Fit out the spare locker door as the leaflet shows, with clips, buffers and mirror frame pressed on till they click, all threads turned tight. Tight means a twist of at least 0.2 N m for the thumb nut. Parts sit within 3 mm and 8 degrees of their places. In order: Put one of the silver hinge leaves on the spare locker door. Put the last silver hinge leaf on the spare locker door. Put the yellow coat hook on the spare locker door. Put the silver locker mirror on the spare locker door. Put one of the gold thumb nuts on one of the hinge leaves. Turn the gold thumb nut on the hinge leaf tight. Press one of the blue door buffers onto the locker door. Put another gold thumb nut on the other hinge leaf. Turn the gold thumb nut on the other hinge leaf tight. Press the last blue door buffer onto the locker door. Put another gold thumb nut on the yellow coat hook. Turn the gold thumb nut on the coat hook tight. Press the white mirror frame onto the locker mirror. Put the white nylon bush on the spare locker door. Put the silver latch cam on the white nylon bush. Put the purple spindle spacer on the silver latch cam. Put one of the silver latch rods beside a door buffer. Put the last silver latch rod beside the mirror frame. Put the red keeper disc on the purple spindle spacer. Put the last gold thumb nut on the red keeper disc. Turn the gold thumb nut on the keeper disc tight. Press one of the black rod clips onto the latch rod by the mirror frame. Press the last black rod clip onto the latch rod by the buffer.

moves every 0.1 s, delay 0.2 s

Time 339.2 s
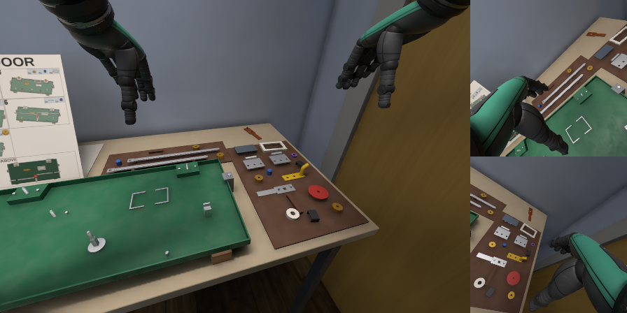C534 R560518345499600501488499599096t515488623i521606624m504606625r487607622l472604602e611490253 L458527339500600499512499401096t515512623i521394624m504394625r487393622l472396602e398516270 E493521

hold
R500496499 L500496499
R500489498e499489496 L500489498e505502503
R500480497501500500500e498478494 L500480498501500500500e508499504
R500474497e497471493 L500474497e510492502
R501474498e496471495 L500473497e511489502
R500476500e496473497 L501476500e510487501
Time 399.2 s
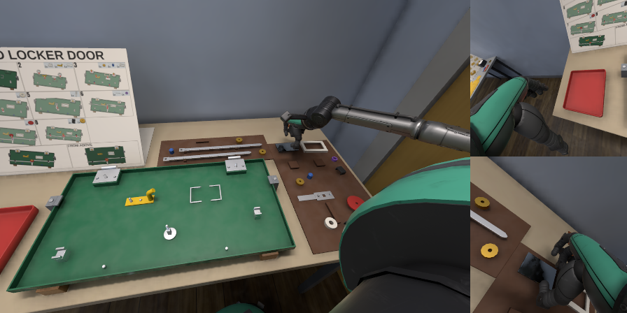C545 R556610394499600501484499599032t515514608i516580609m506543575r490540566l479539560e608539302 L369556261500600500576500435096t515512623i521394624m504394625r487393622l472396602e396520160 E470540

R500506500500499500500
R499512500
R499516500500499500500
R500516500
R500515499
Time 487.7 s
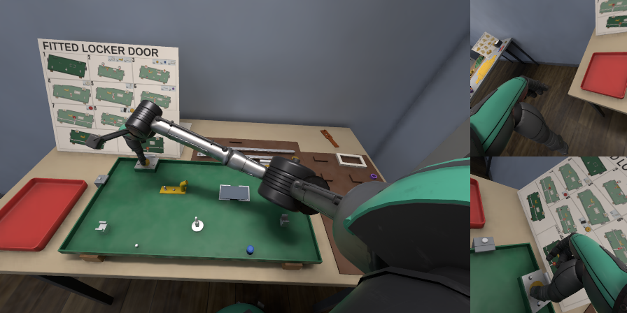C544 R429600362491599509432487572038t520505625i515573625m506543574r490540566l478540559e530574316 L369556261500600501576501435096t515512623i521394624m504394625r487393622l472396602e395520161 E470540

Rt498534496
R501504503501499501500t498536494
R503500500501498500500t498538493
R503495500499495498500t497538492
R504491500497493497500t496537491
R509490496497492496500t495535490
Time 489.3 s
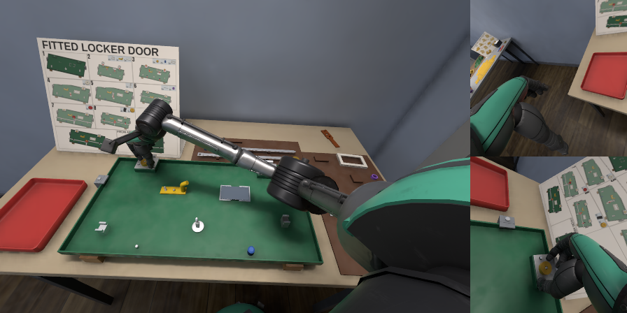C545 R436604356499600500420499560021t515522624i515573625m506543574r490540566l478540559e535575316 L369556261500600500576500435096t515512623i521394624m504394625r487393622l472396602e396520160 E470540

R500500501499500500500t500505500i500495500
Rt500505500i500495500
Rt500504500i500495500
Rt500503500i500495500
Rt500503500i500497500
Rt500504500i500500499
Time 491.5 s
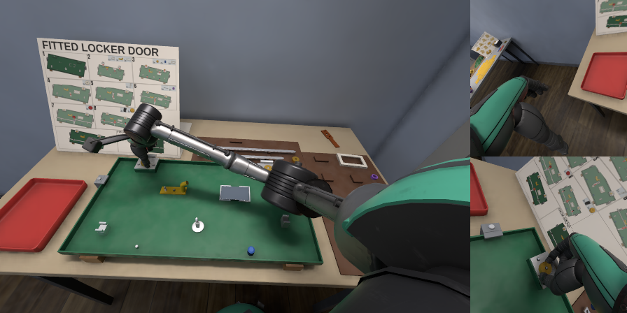C545 R436604356499600500445500583008t515532623i515564625m506544564r490541557l478541552e532576315 L369556261500600500576500435096t515512623i521394624m504394625r487393622l472396602e396520160 E470540

R500499499501529500500
R500499499500529499500
R500499499500529499500
R500499499500528499500e474489494
R500500499500528499500e476482500
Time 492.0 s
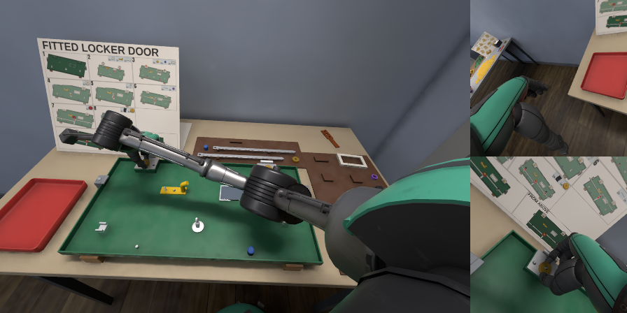C545 R436604356499600500496500600008t515532623i515564625m506545563r490542556l478542551e521576310 L369556261500600500576500435096t515512623i521394624m504394625r487393622l472396602e396520160 E470540

R500500499500529500500e477476503
R500499499500529500500e477473502
R500499499500526500500e477473500
R500499499500516500500
hold
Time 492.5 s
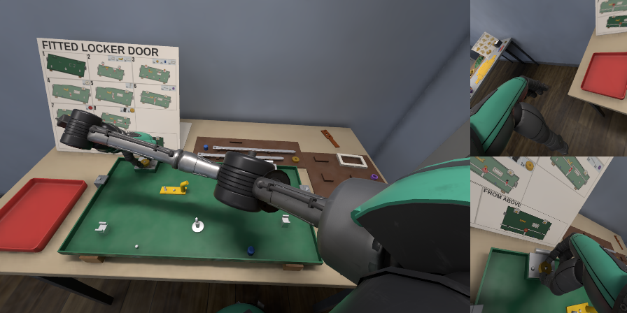C545 R436604356500600501547499588008t515532623i515564625m506545563r490542556l478542551e508565309 L369556261500600500576500435096t515512623i521394624m504394625r487393622l472396602e396520160 E470540

R500499499499501500500
hold
hold
R500499499500496500500t502525490i505473489r500501500e505500505
R500498499500493500500t501509498i502490498e509500508
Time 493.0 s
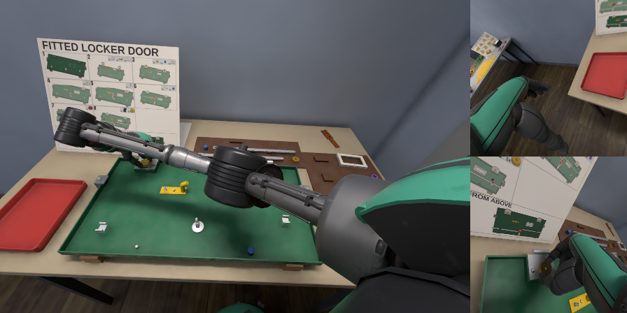C545 R436604356500600501556500583008t515532623i515564625m506545563r490542556l478542551e503561309 L369556261500600500576500435096t515512623i521394624m504394625r487393622l472396602e396520160 E470540

R500499500t500499500i500501500r500499500
Rt499499500r500499500
Rt499498500i500501500e502496504
R500499500t499498500i500501500
R500500500500499500500t499495500i500503500m500499502r500500501l500499501
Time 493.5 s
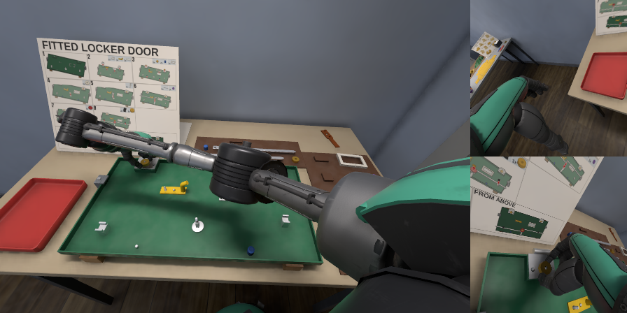C545 R436604356500600501551499586011t516530624i515567626m506545563r490542556l478542551e505561311 L369556261500600500576500435096t515512623i521394624m504394625r487393622l472396602e396520160 E470540

R500500500500498500500t500495500i500504499m500499505r500498503l501497503e503497504
R501500500500493500500i500502500m500500506r500499506l501498506e510499508
R501499500499487501500m500500506r500499504l500499503
R501500500499484501500i500499500m500500502r500500502l500500502
R501499500500483500500m500500502r500500502l500500502
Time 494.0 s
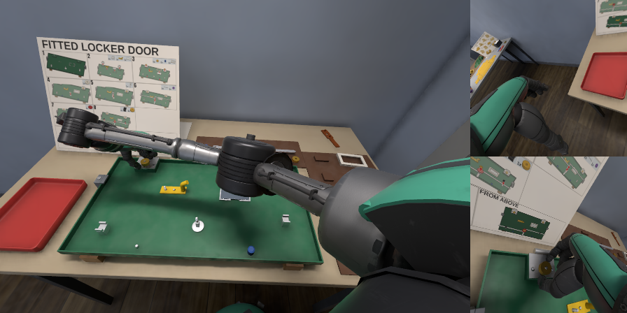C545 R436604356500600501544499590018t515524624i515571625m507545568r490540561l479540555e508559313 L369556261500600500576500435096t515512623i521394624m504394625r487393622l472396602e396520160 E470540

R501499500500483500500m500500502
R500500500500483500500r500500502
R500500500500483500500m500500502r500500502l500500502
R501500500499483500500m500500502r500500502
R501500500499483500500r500500502
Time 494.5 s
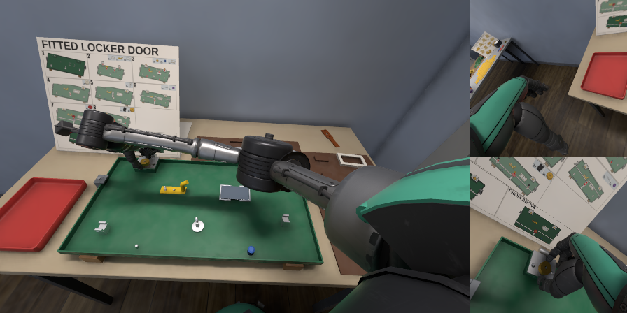C545 R436603356499600501514500599018t515524624i515570625m507544572r490540564l478540558e517562318 L369556261500600500576500435096t515512623i521394624m504394625r487393622l472396602e396520160 E470540

R500499500500483501500m500500502l501500501
R500499500500483501500
R501500501500485500500
R500500500500490500500
R500500500
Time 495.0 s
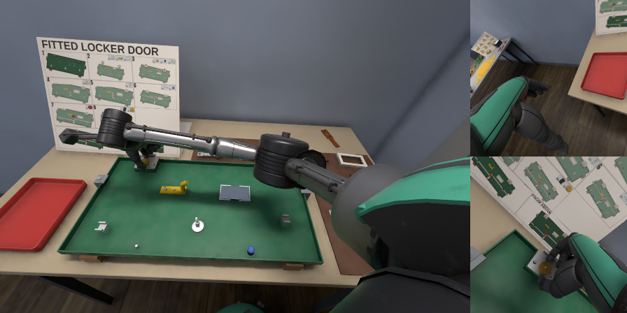C545 R436603356499600500482500598018t515524624i515570625m507544574r490540566l479540560e526563321 L369556261500600500576500435096t515512623i521394624m504394625r487393622l472396602e396520160 E470540

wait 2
Rt500501500i500498500
Rt500503500i500496500
Ri500496500
Rt499503500i500496500
Rt499503500i500495500
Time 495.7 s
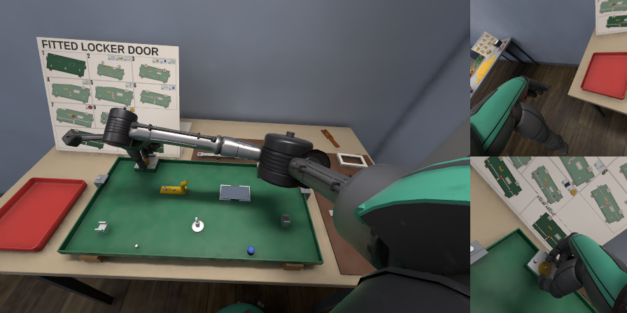C545 R436603356499600500476500597016t516525624i515568625m507544574r490540566l479540560e528563322 L369556261500600500576500435096t515512623i521394624m504394625r487393622l472396602e396520160 E470540

Rt500503501i500501500
Rt500503501i500501500
Rt500504500
Rt501506498i501492498m500499499
Rt502519493i503478493m500499497r500500498l500500498
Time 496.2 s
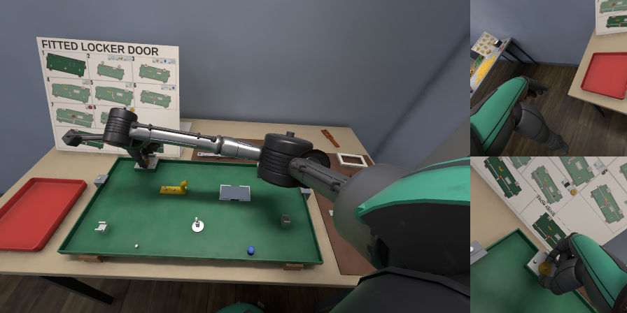C545 R436603356499600500476500597011t515529625i515567626m507544574r490540566l479540560e528563322 L369556261500600500576500435096t515512623i521394624m504394625r487393622l472396602e396520160 E470540

R500500500t504530487i506467486r500500497
Rt504533485i506466484m500500497r500500497l501500497
Rt504534484m500500497r500500497
Ri506466484m500500497r500500497l501500498
Rt504533485m500500497r500500497l500500498
Rm500500497r500500497l500500498
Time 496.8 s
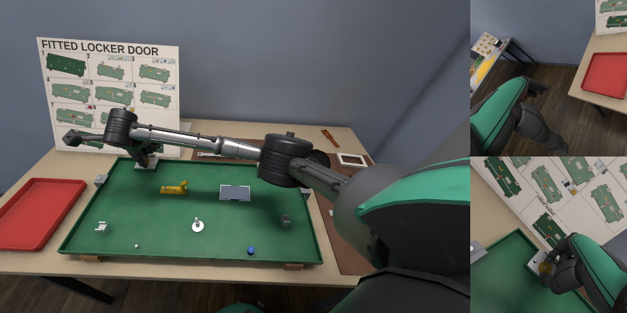C545 R436604356499600500476500597007t515532624i516564625m507544570r490540562l479540556e528563322 L369556261500600500576500435096t515512623i521394624m504394625r487393622l472396602e396520160 E470540

R500500500500502500500
R500500500500512500500m500500497r500501497l500501498
R500500499500523500500
R499500499500528500500
R499500499500529500500t506533485m500501498r499501499l500501498
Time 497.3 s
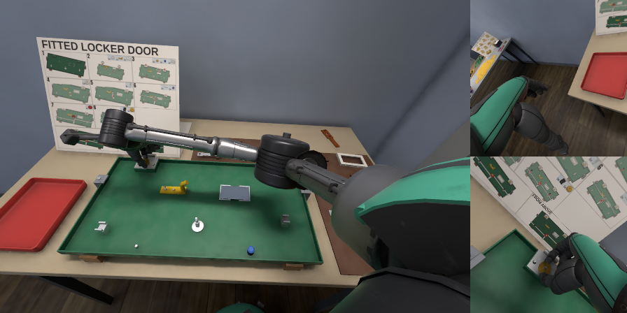C545 R436604356499600500488500599007t514532624i516564625m507544565r491541558l479540553e526563321 L369556261500600500576500435096t515512623i521394624m504394625r487393622l472396602e396520160 E470540

R500500499500529500500
R500499500500529499500
R500500499500528499500r500502499e470485487
R500500499501526499500e473479490
R500500500501517500500
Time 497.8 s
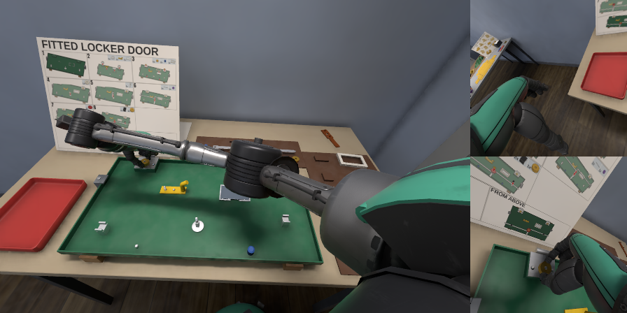C545 R436604356499600500541500591007t514532624i517564625m507545563r490542556l478542551e511562314 L369556261500600500576500435096t515512623i521394624m504394625r487393622l472396602e396520160 E470540

hold
hold
R500499500499497500500t505526490i503474489e504498504
R500499500499494500500t502509497i501491497e507497507
R500499500500495500500t500499500i499500500
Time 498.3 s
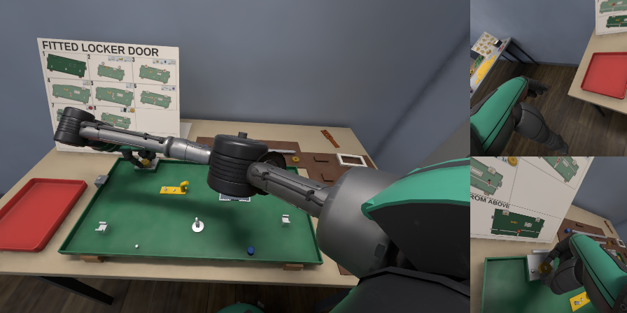C545 R436604356499600501558499582007t514532624i517564625m507545563r490543556l478542551e504557312 L369556261500600500576500435096t515512623i521394624m504394625r487393622l472396602e396520160 E470540

Ri499501500
Rt499499500i500501500e501495503
Rt499498500i500502500
Rt500494500i500504500m500500502r500499501l500499501
R500500500500499500500t501494500i499504500m500499506r500499502e502496503
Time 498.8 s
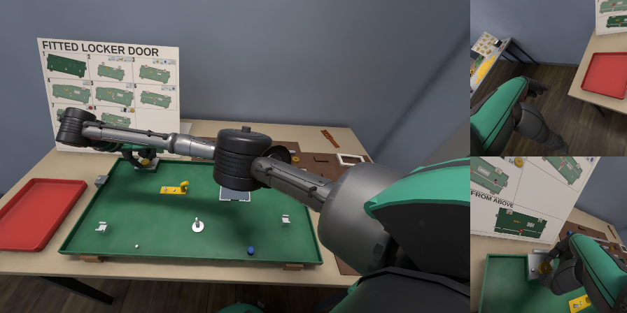C545 R436604356500600501553499585011t514529624i517567626m507545563r490543556l478542551e506555314 L369556261500600500576500435096t515512623i521394624m504394625r487393622l472396602e396520160 E470540

R501500500500493500500t501496500i499502500r500498506l500499504e509497508
R501499500499486500500i499499500m499500506r500499504
R501500500499482500500m499500505r500499507l501499506
R501500500500482500500m500500504r500499505
R500500500500482500500r500499503l501499504
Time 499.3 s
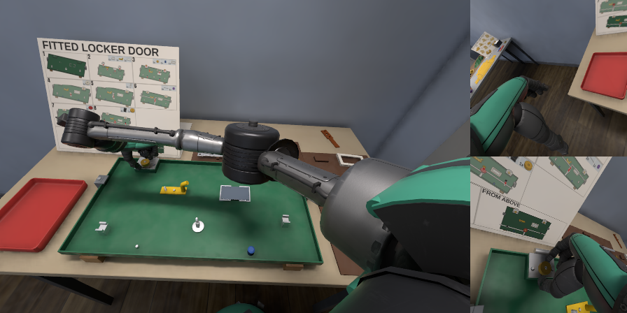C545 R436604356499600500541500591018t514524624i516570626m506544570r490541561l478540555e509554317 L369556261500600500576500435096t515512623i521394624m504394625r487393622l472396602e396520160 E470540

R500500500500482500500m500500502r500500501
R500500500500482500500l500500501
R501499500500482501500
R501499500499482501500
R500500500499482500500
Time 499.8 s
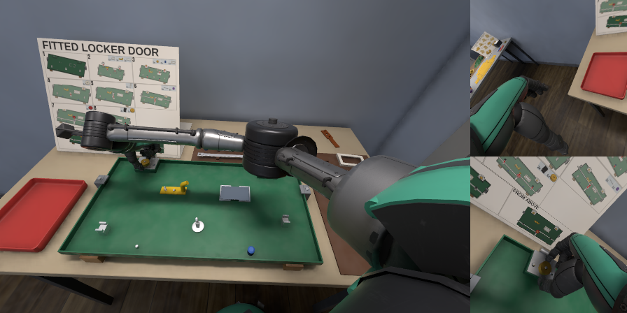C545 R436604356500600501508499600018t514523624i515570626m506543574r490540566l479539560e519556322 L369556261500600500576500435096t515512623i521394624m504394625r487393622l472396602e396520160 E470540

R500500500500482500500
R501500500500483500500
R501500500500489500500
R500499500
hold
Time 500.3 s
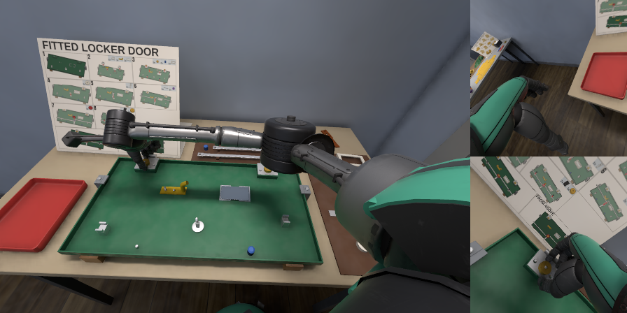C545 R436604356500600500476500597018t514523624i515570626m506543574r490540566l479539560e528556325 L369556261500600500576500435096t515512623i521394624m504394625r487393622l472396602e396520160 E470540

hold
R499500500500500501500t501504500i500494499
hold
R500500501t501504500i500495500
Rt500503500i500501500
Rt500503500
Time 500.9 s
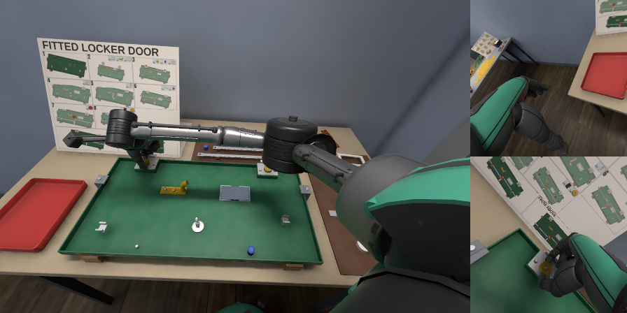C545 R436604356499600500474499597013t515526624i515566625m506543574r490540566l479539560e529556326 L369556261500600500576500435096t515512623i521394624m504394625r487393622l472396602e396520160 E470540

Rt500504500
Rt501511497i501487497m500500499r500500499l500500499
Rt502523492i503474491m500500497r500500497l500500497
Rt504533485i506466484l501500497
Rm500500497r500500497
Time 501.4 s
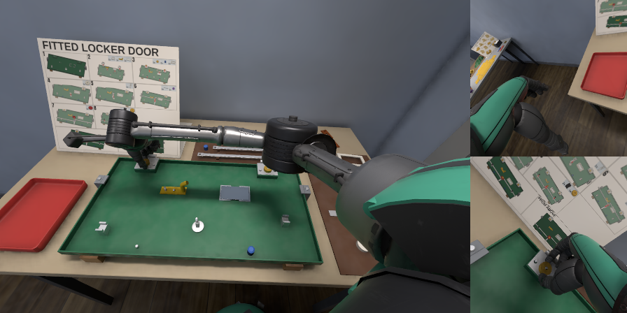C545 R436604356499600500474499597009t515530624i516566625m506543574r490540566l479539559e529556326 L369556261500600500576500435096t515512623i521394624m504394625r487393622l472396602e396520160 E470540

Rt504534484i506467484m500500497r500500497l501501498
Rt504533485m500500497l501500498
Rm500500497r500500497l500500498
Rm500500497l500500498
Rm500500497r500501497l500500498
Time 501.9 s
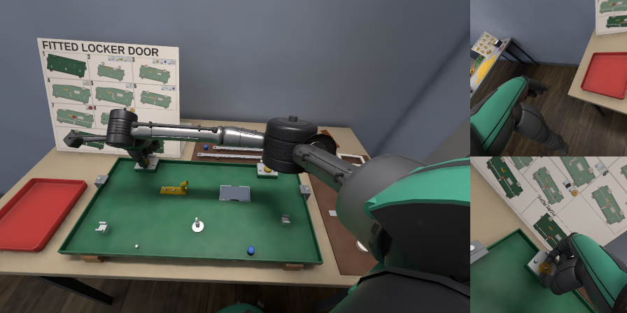C545 R436604356499600500474499597007t515531624i516564625m506544569r490540561l479540555e529556326 L369556261500600500576500435096t515512623i521394624m504394625r487393622l472396602e396520160 E470540

hold
R500499500500502500500m500500497l500501498
R500500500500512500500m500501498r499501499
R500500500500522500500
R500500500500528500500
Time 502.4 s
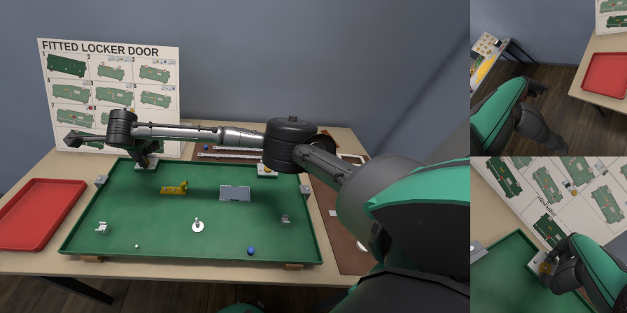C545 R436604356499600500476499597007t515531624i517564625m506544565r491541557l479540552e529556325 L369556261500600500576500435096t515512623i521394624m504394625r487393622l472396602e396520160 E470540

R500500500500529500500t507533485m500501499r500501499l500501499
R500499500500529499500
R500499500500529499500
R500500499501528500500t509533484r500501499e471492486
R500500499501526500500e473486488
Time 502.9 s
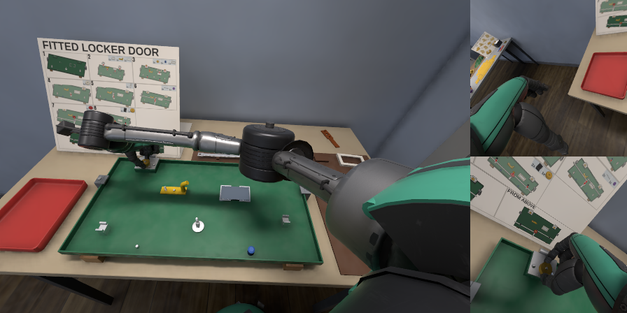C545 R436604356499600500524500597008t512532624i517563625m506545563r490542556l478541551e516557320 L369556261500600500576500435096t515512623i521394624m504394625r487393622l472396602e396520160 E470540

R500499499500517500500t510533485i504467484
hold
Rt512533485
R501499499
Rt509526490i503474490
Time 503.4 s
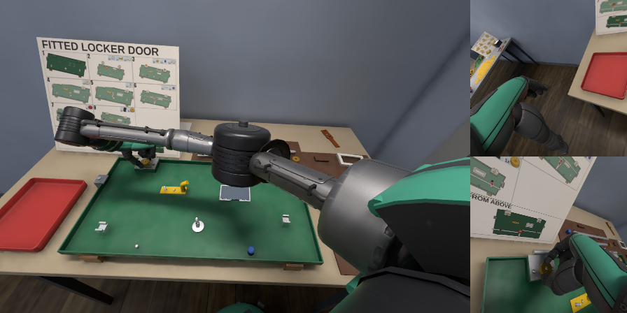C545 R436604356499600501557500582008t511532623i517564625m506545563r490543555l478542550e505553314 L369556261500600500576500435096t515512623i521394624m504394625r487393622l472396602e396520160 E470540

R500499499500497500500t502509498i500491498
R500499499500494499500t499500500i501500500
Rt499499500i502500500
R501500499500498500500t499499499i501501499
R500500500t499498499i500501499
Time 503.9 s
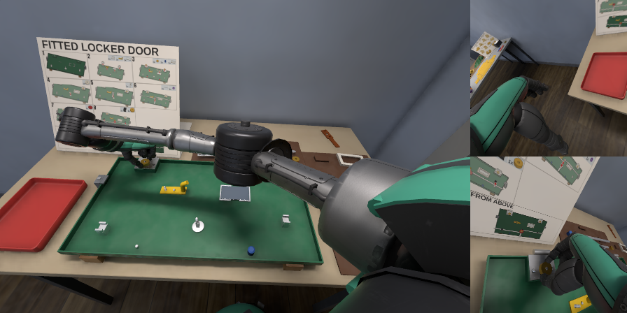C545 R436604356500600501553499585010t512530624i516565626m506545563r490543555l478542550e506553315 L369556261500600500576500435096t515512623i521394624m504394625r487393622l472396602e396520160 E470540

R500499500t500494500i500504500m500499502r500499501l500499501
R500499500t502494501i499505501m500499505r500499502l500499503
R500500500500499500500t503496501m500500506r500499505l501498506
R501500500499493500500i498500500m500500506r500499504
R501500500499487501500m500500506r500499506
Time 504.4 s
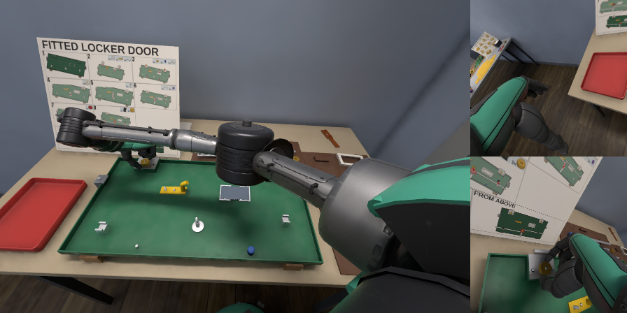C545 R436604356500600501551499586017t512525624i517570625m506544565r490542557l478541552e507553315 L369556261500600500576500435096t515512623i521394624m504394625r487393622l472396602e396520160 E470540

R501500500500484501500m500499505r500499505l500500502
R501500500500482500500t501501500m500500502r500499504l500500502
R501499500500482500500m500500501r500500502e518498511
R500499500500483500500l500500502
R500499501500483500500
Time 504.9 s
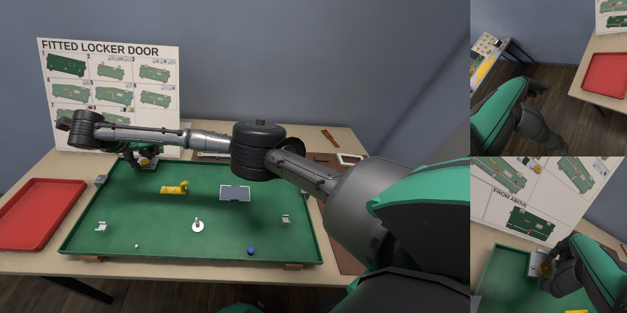C545 R436604356499600501530500595019t514523624i515571626m506544573r490540565l478539558e514555319 L369556261500600500576500435096t515512623i521394624m504394625r487393622l472396602e396520160 E470540

R501500500500483500500
R501500500500483500500m500500501
R500500500499483500500
R500500500499483500500
R500500500500483501500
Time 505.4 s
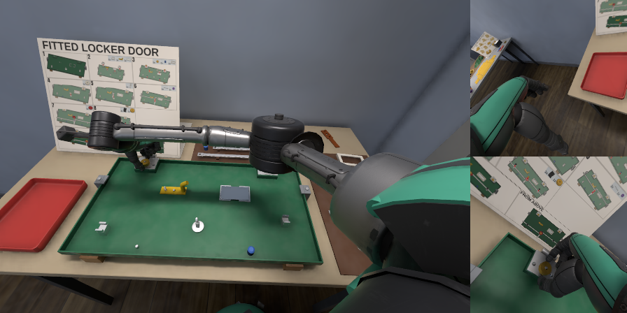C545 R436604356499600501498499600018t515524624i515571626m507544574r490540566l478539560e523554324 L369556261500600500576500435096t515512623i521394624m504394625r487393622l472396602e396520160 E470540

R501499501500483501500
R501499501500482500500e516496506
R500499500500482500500
R500500500500484500500
R501500500500491501500
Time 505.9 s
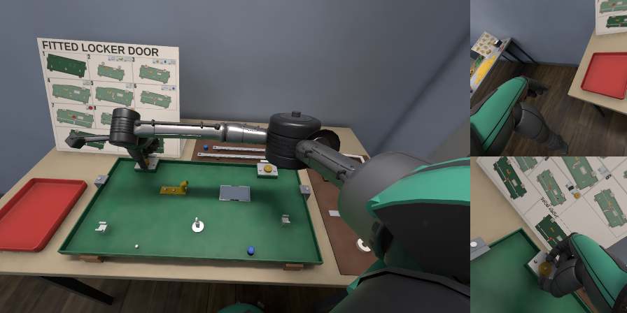C545 R436604356499600500466499594018t515524624i515571626m507544574r490541566l478539560e531554327 L369556261500600500576500435096t515512623i521394624m504394625r487393622l472396602e396520160 E470540

R500499500500497501500
R500499500
hold
Rt500502500i500496500
R501501500500500499500t500504500i500494500
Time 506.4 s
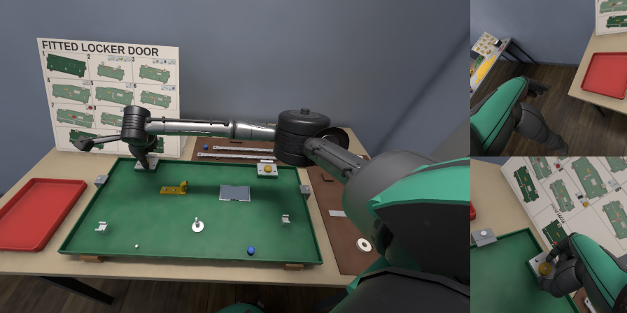C545 R436604356498600500452499588018t515524624i515571626m507544574r490540566l478539560e535553328 L369556261500600500576500435096t515512623i521394624m504394625r487393622l472396602e396520160 E470540

R501501499t500504500i500494500
Rt500504500i500494500
Rt500504500i500499499
Rt500504500i500499499
Rt500505499i501490498
Rt502518494i504476493m500500497r500500498l501500498
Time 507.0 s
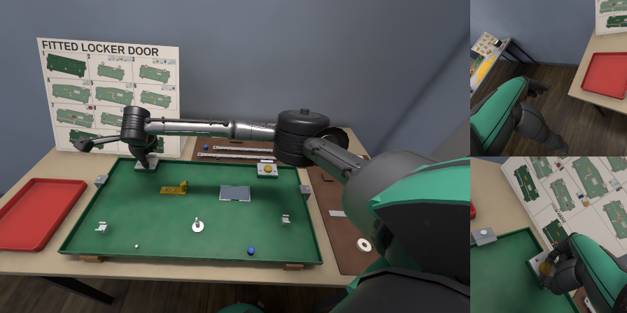C545 R436604356499600500452499588011t515529624i515566626m507544574r490540566l478539560e534553328 L369556261500600500576500435096t515512623i521394624m504394625r487393622l472396602e396520160 E470540

Rt504530487i507465485r500500497
Rt504533484i508463481m500500497l501501497
Rt504534484i508463481m500500497r500500497
Rm500500497r500500497l500500498
Rm500500497r500500497l500500498
Rm500500497r500500497l500500498
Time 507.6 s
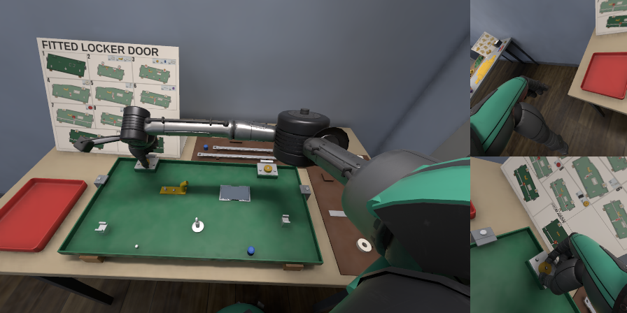C545 R436604356499600501452499588007t515531624i515564626m507544571r490541562l479540556e534553328 L369556261500600500576500435096t515512623i521394624m504394625r487393622l472396602e396520160 E470540

hold
Rm500500497r500501497l500501498
hold
R500499499499502500500m500500497l500501498
R500499499499512500500m500501498r499501499
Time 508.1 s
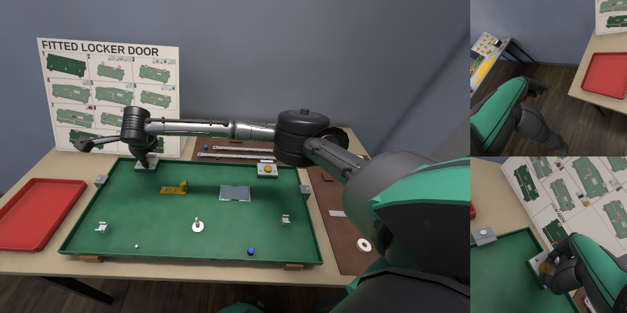C545 R436604356499600501452499588007t515531624i515564626m507544566r490541558l479541553e534553328 L369556261500600500576500435096t515512623i521394624m504394625r487393622l472396602e396520160 E470540

R500499499500522500500
R500499499500527500500
R501499499500529499500e474499492
R501499499500530499500
R502499499501529499500t512533485i507463482r500501499l500501499
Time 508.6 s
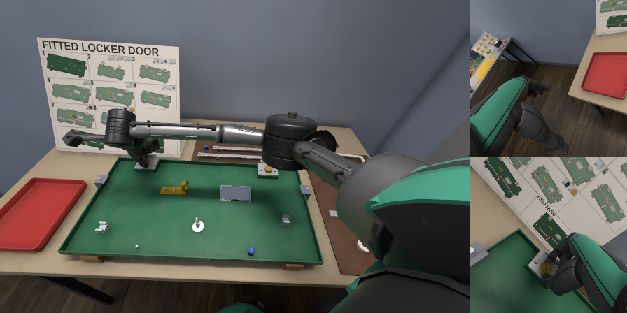C545 R436604356499600500482500598007t510532623i515564626m507545563r490542556l478541551e529555326 L369556261500600500576500435096t515512623i521394624m504394625r487393622l472396602e396520160 E470540

R502499499501522499500
R501499499500499500500t516533485i506464482
hold
Rt519534484
hold
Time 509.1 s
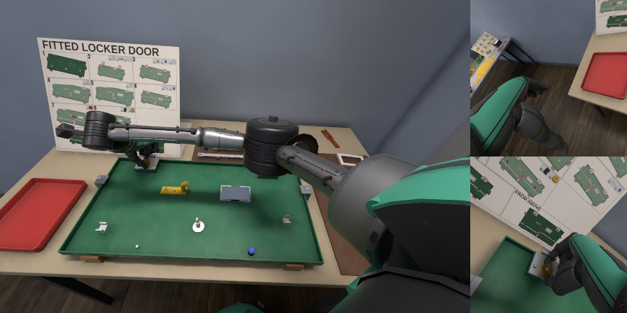C545 R435604356499600501507500600007t507532623i517562626m507545563r490543556l478542551e520555322 L369556261500600500576500435096t515512623i521394624m504394625r487393622l472396602e396520160 E470540

hold
R501499499500505500500
R501499499500509500500
R501499499500508500500t518535483
hold
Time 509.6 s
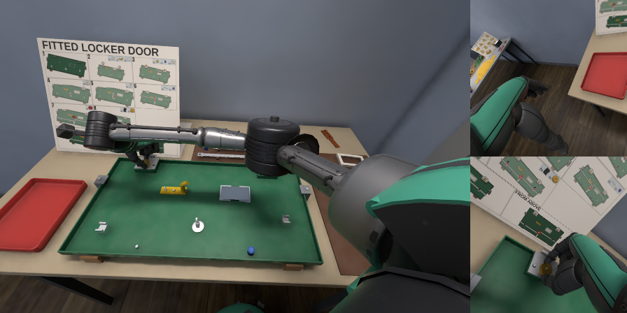C545 R435604356498600501511500599007t509531623i517563626m507545563r490543556l478542551e520555322 L369556261500600500576500435096t515512623i521394624m504394625r487393622l472396602e396520160 E470540

hold
R500499499
Rt514528489i503473488
Rt505510498i500490497
Rt500499500i499500500
Rt500499500i499501500
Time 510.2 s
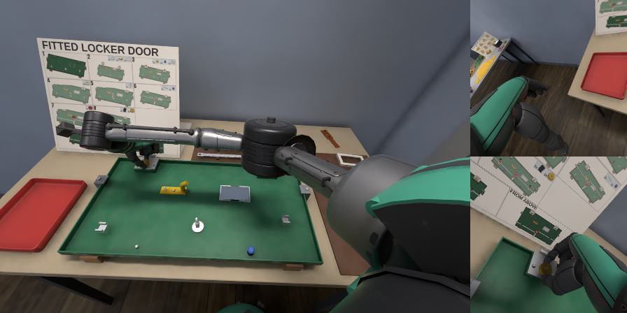C545 R436604356499600501515499599008t510531624i518563626m507545563r490543556l478542551e518555322 L369556261500600500576500435096t515512623i521394624m504394625r487393622l472396602e396520160 E470540

Rt501498500i500501500
Rt501498500i500501500
Rt501494500i499504499m500499502r500499502l500499501
Rt503491500i499510499m500499505l501497503
Rt504493500i499509499m500498507r500500505l501497504
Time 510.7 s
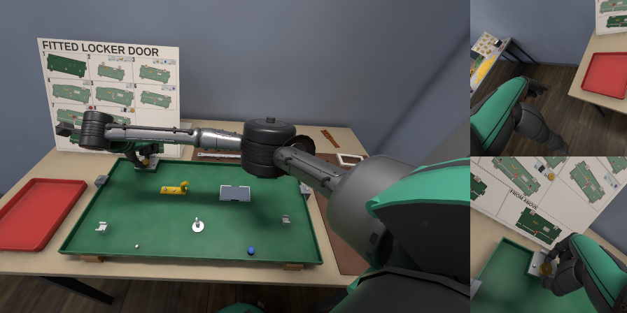C545 R435604356499600501516500599013t510528624i517567626m507545563r490543556l478542551e518555322 L369556261500600500576500435096t515512623i521394624m504394625r487393622l472396602e396520160 E470540

Ri499503500m499499507r500499504l501499505
Rm499500505r500497504l500500503
R500499500t501500500i499499500m500501503r500499505
R500497500l500500502
R500494500t501500501m500500501r500501503
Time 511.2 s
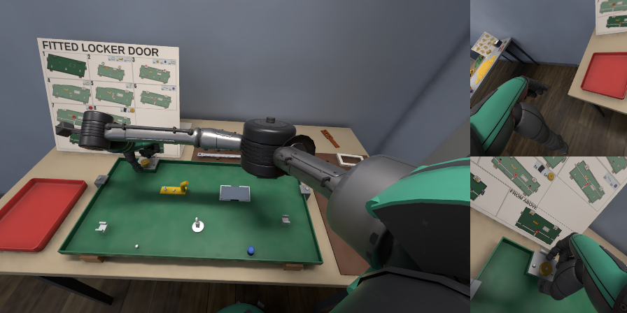C545 R435604356499600501516500599023t514520624i515574625m506543573r490540562l478539556e518555322 L369556261500600500576500435096t515512623i521394624m504394625r487393622l472396602e396520160 E470540

R500490500
R501485500l501500501
R501481500l501500501
R500477500
R500477500l500500501e499487504
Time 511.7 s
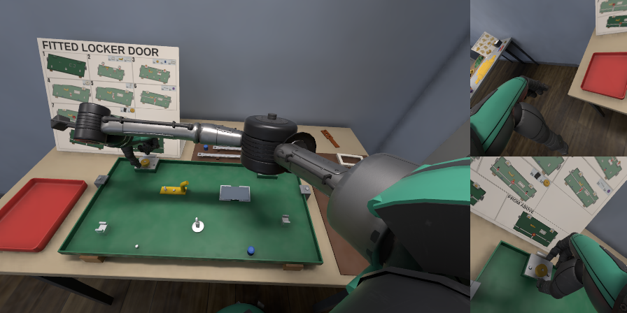C545 R436599356499600501516500599023t515520625i515573625m506543574r490540566l479539559e518553322 L369556261500600500576500435096t515512623i521394624m504394625r487393622l472396602e396520160 E470540

R500485500
hold
hold
hold
R510500508500495500500t500506500i500496500
R522499517500490500500
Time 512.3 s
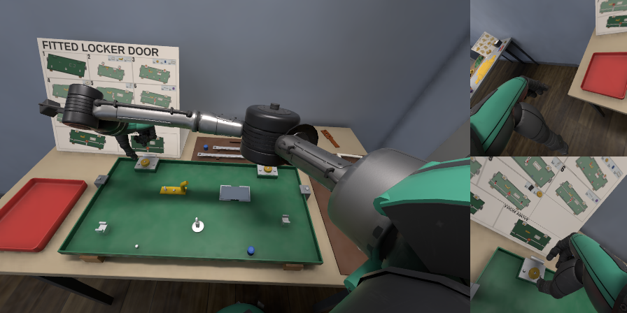C545 R435591356499600501516500599023t515520625i515573625m506543574r490541566l478539560e518549324 L369556261500600500576500435096t515512623i521394624m504394625r487393622l472396602e396520160 E470540

R532499525500486500500i500495500
R537499528499483500500t500504499
R539498530499481500500t501513496i501488497m500500498r500500498l500500498
R539498531500481500500t500502500i500498500m500500501r500499500l501500500e551495507
R539499531500481500500t500496501i500502501m500500501r500500501e549493503
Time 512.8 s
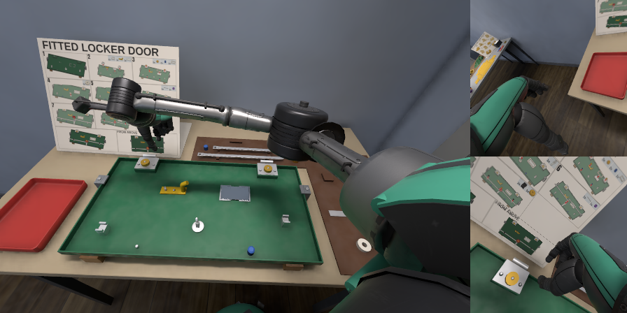C545 R447591365499600500496500600015t515526625i515569625m506543574r490541566l479539560e534550329 L369556261500600500576500435096t515512623i521394624m504394625r487393622l472396602e396520160 E470540

R539499531500481500500r500500501l500500501e545494500
R540501530500482500500
R538507529500482500500
R529520523500482500500
R519532515500483500500
